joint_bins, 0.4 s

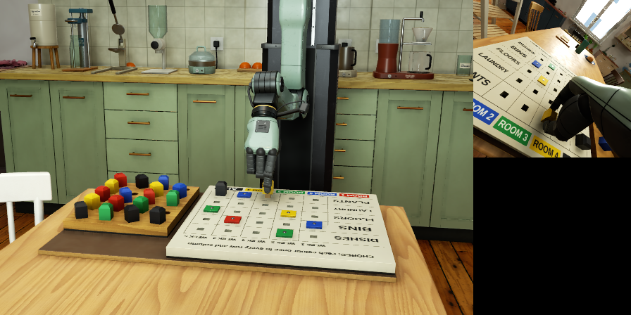R joints 3 -8 121 5 -76 -7, 507 12 69, -1 1 -100, 100 7 -1, 9, tips 19 36 148, 21 75 150, 8 54 76, -13 51 67. Torso joints 648. Camera 1775 248 463, -94 -23 -25, -24 97 1

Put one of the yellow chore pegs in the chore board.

128 127 124 128 133 128 0 128 128 128 128 128 128 128 128 128 128 128 128 128
